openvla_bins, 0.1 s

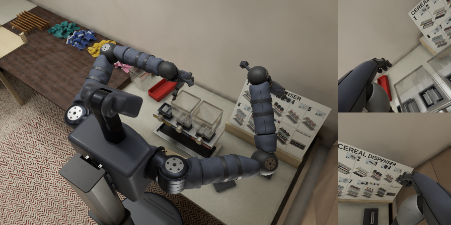R 417 -54 1144, 4 65 76, 90 -36 26, 96, tips 15 -19 119, 21 112 120, 4 113 121, -13 113 118, -28 110 98. L 66 -107 1262, -1 62 79, -60 62 -50, 96, tips 15 24 116, 21 -119 117, 4 -119 118, -13 -120 114, -28 -115 94. Base. Camera 1337, -5 -62 -78

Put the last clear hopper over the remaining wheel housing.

128 128 128 128 128 128 255 128 128 128 128 128 128 128 128 128 128 128 128 128 128 128 119 119 141 128 128 128 255 128 128 128 128 128 128 128 128 128 128 128 128 128 128 128 128 128 128
